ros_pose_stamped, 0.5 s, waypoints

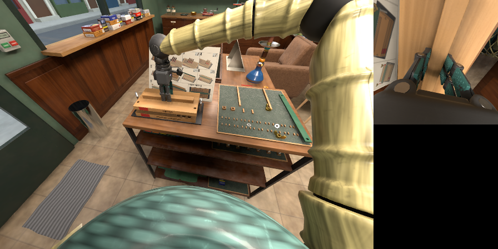R 668 185 101, 1 0 -100, -100 4 -1, 32. Camera 129 10 493, 66 9 -74, 13 -99 0
pose: {position: {x: 0.6681, y: 0.1854, z: 0.1013}, orientation: {x: -0.692, y: 0.722, z: -0.002, w: 0.001}}
gripper: {position: 0.0317}

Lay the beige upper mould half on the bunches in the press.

pose: {position: {x: 0.6675, y: 0.1872, z: 0.0943}, orientation: {x: -0.692, y: 0.722, z: -0.002, w: 0.001}}
gripper: {position: 0.0218}
